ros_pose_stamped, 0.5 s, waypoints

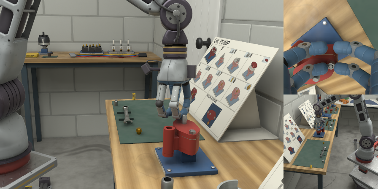R 449 -492 92, -9 -7 -99, 100 -1 -9, 7, tips 19 -11 130, 18 12 131, -18 12 130, -18 -12 131. Camera -215 -723 343, 87 42 -26, 44 -90 2
pose: {position: {x: 0.4493, y: -0.4916, z: 0.0921}, orientation: {x: -0.707, y: -0.704, z: 0.059, w: 0.008}}
gripper: {position: 0.0071}
thumb: {thumb_x: 0.0188, thumb_y: -0.0115, thumb_z: 0.1303}
index: {index_x: 0.0184, index_y: 0.0116, index_z: 0.1305}
middle: {middle_x: -0.0184, middle_y: 0.0124, middle_z: 0.1304}
ring: {ring_x: -0.0184, ring_y: -0.0124, ring_z: 0.1308}

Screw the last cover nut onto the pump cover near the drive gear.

pose: {position: {x: 0.4475, y: -0.4923, z: 0.0929}, orientation: {x: -0.672, y: -0.738, z: 0.060, w: 0.012}}
gripper: {position: 0.0001}
thumb: {thumb_x: 0.0188, thumb_y: -0.0050, thumb_z: 0.1304}
index: {index_x: 0.0184, index_y: 0.0051, index_z: 0.1305}
middle: {middle_x: -0.0184, middle_y: 0.0125, middle_z: 0.1304}
